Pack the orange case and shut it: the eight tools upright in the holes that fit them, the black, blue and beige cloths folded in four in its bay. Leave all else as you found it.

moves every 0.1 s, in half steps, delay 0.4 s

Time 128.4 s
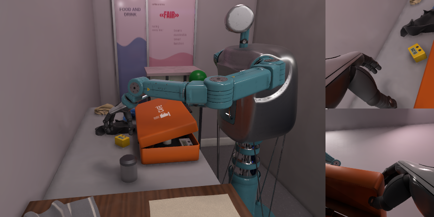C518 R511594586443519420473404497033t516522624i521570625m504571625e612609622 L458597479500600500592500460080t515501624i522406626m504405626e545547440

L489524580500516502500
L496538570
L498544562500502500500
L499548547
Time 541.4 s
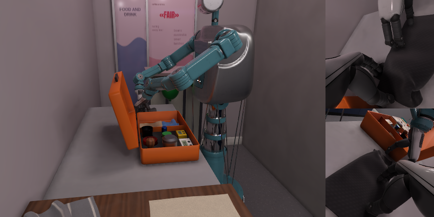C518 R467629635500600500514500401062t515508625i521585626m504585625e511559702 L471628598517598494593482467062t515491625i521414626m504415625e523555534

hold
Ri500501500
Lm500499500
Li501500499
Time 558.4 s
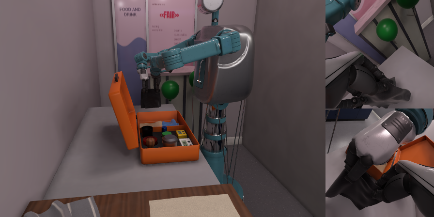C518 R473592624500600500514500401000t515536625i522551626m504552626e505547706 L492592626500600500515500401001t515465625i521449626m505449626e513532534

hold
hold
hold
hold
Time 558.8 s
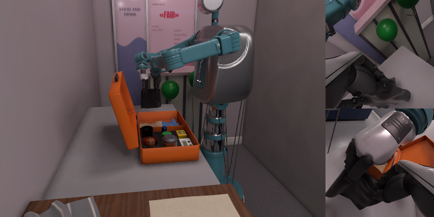C518 R473592624500600500514500401000t515536625i522551626m504552626e505547706 L492592626500600500515500401001t515465625i521449626m505449626e513532534

hold
hold
hold
hold
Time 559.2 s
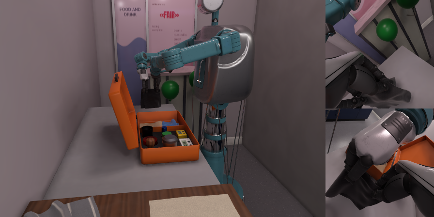C518 R473592624500600500514500401000t515536625i522551626m504552626e506547706 L492592626500600500515500401001t515465625i521449626m505449626e513532534

hold
hold
hold
hold
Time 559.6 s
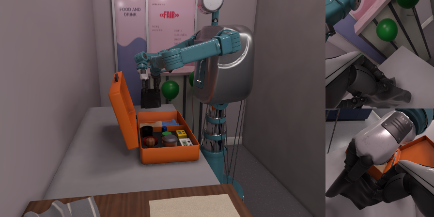C518 R473592624500600500514500401000t515536625i522551626m504552626e506547706 L492592626500600500515500401001t515465625i521449626m505449626e513532534

hold
hold
hold
hold
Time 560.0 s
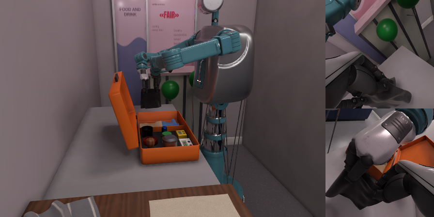C518 R473592624500600500514500401000t515536625i522551626m504552626e506547706 L492592626500600500515500401001t515465625i521449626m505449626e513532534

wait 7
R502502492 L504502492
R506506482 L508506482
R510508470 L510510472
R514510464 L512510466e512498470
R514512464 L514512464e512496468
R514512464 L514512464
R514512462 L514514462
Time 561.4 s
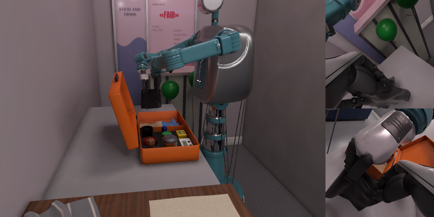C518 R474593622500600500514500401000t515536625i522551626m504552626e505548705 L492593624500600500515500401001t515465625i521449626m505449626e514532532

R514512460 L514512462
R516512462 L514512462
R514512464 L514512462
R514512462 L514514462
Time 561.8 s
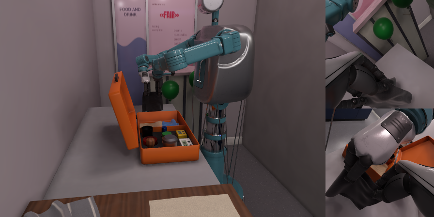C518 R477595614500600501514500401000t515536625i522551626m504552626e504550700 L495595617500600500515500401001t515465625i521449626m505449626e516532525

R514512460498500500500 L514514462
R512514460 L512514462
R510514462 L510512462
R510512462 L510512460
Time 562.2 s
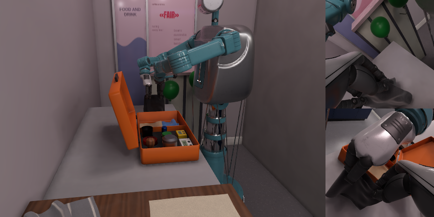C518 R479598606500600501514500401000t515536625i522551626m504552626e503552694 L498598609500600500515500401001t515465625i521449626m505449626e520533518

R510512462 L510514460
R512514460 L510514462
R510514460 L510514462
R510512460 L510514460e524492472
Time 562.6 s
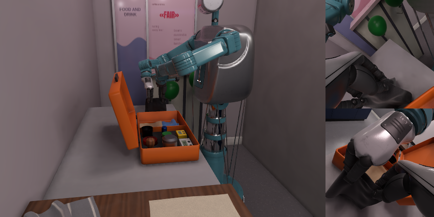C518 R482601597500600500514500401000t515536625i522551626m504552626e503554687 L501601600500600500515500401001t515465625i521449626m505449626e525534511

R508512462 L508514460
R508512462 L506512460
R508514460 L508514460
R506514460 L506514460
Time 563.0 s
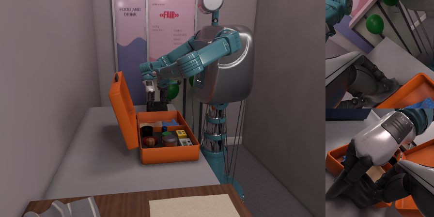C518 R484604589501600500514500401000t515536625i522551626m504552626e503556679 L503604592500600500515500401001t515465625i521449626m505449626e531534505

R506514460 L506514460
R506514460 L506514460
R506514460 L506516460
R506516462 L506516462
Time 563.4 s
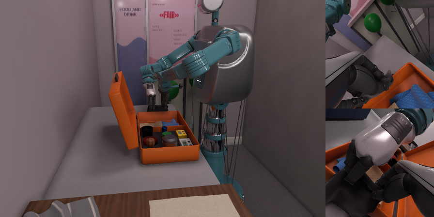C518 R486606581501600500514500401000t515536625i522551626m504552626e503557671 L505606583500600500515500401001t515465625i521449626m505449626e536533499

R506518462e506494462 L506518462
R506518462e502486460 L506518462
R506518462e500482460 L506520462
R506518462e502484460 L504520462
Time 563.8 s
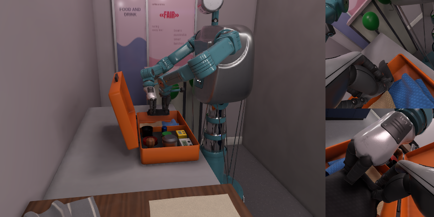C518 R487609572501600500514500401000t515536625i522551626m504552626e505557662 L506609575500600500514500401001t515465625i521449626m505449626e542533495

R506518464e506486458 L504518464
R504514464e512490456 L506516462
R504514466 L506514464
R506512468 L504512468
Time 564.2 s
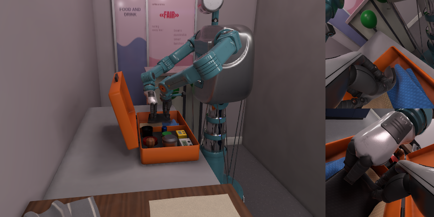C518 R488613564501600500514500401000t515536625i522551626m504552626e506555654 L507613567500600500515500401001t515465625i521449626m505449626e547534492

R504510474 L504510474
R504508480 L502508480
R502506484 L502506486
L502504492
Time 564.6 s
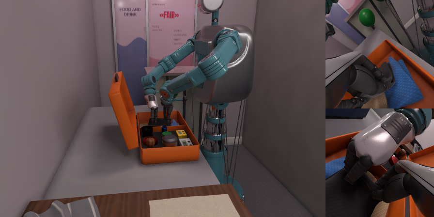C518 R489617556500600500514500401000t515536625i522551626m504552626e508553644 L508617559500600500515500401001t515465625i521449626m505449626e552534490

hold
R500500500
hold
hold
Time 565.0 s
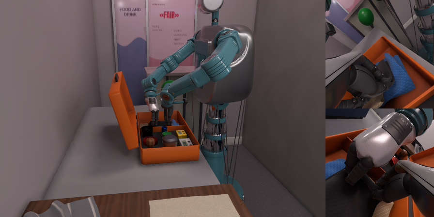C518 R490619551500600500514500401000t515536625i522551626m504552626e512552638 L509619554500600500514500401001t515465625i521449626m505449626e554534489

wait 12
R500500498
hold
hold
hold
hold
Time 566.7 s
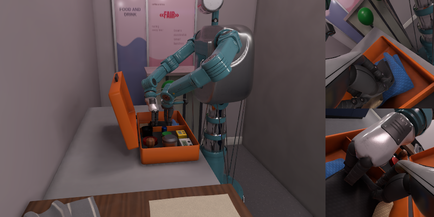C518 R490619551500600500514500401000t515536625i522551626m504552626e512552637 L509619554500600500515500401001t515465625i521449626m505449626e554534488

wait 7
Lm500505498
Rt501509497i499497499m500501499 Lt501490497i500504498m499500499
Rt500498498i499508500m500509499 Lt500501499i500493500m499491500
Rt500491499i499514500m500515500 Lt500508499i500490499m500488500
Rt500489499i499516499m500514499 Lt500511500i499484500m500486500
Rm500508500 Lt500509500
Rt500496500i500505500 Lt500504500i500493500
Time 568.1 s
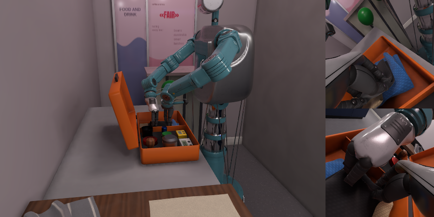C518 R490619551500600500514500401001t515537625i522552626m504553626e512552637 L509619554500600500515500401001t515464625i522448626m504448626e554534488

hold
hold
hold
hold
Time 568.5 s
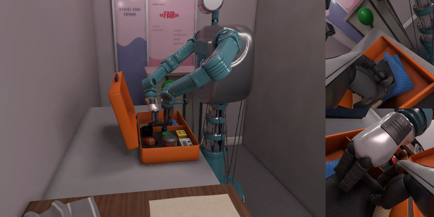C518 R490619551500600500514500401025t515527624i521568625m504567625e512552637 L509619554500600500515500401025t515474625i521433626m504434625e554534488

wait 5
R500498500 L500496498
R500484496 L500482494
R500466490e486478500 L502466488
R502450488e476466502 L502450486
R502438492 L502438486
R500438504 L500432488500498500500
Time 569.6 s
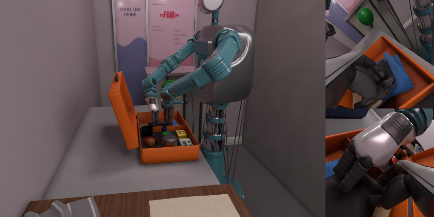C518 R490618551500600500514500401026t515526624i521568626m504567625e512552637 L509618554500600500514500401027t515474624i521433625m504433625e554534488

R496444518 L500436488500492500500e524466486
R490458538500502500500 L498444486502480502500
R486472556502504500500 L498452482504472502500
R484480566500506500500 L498458480504468500500
